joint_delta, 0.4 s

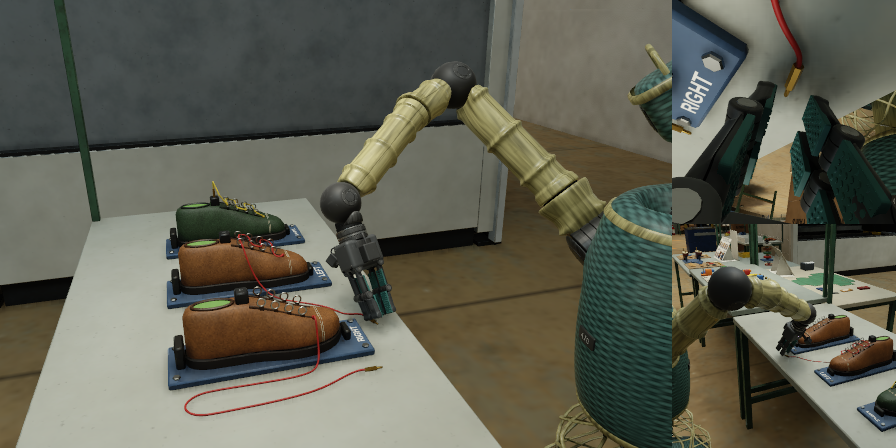R joints 141 31 38 110 -15 -59 88, 622 -56 858, -29 46 -84, -85 -53 0, 24. Torso joints 366. Camera 767 968 1426, -6 -94 -35, -100 7 -1

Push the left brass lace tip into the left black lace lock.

R421573540467586449429500
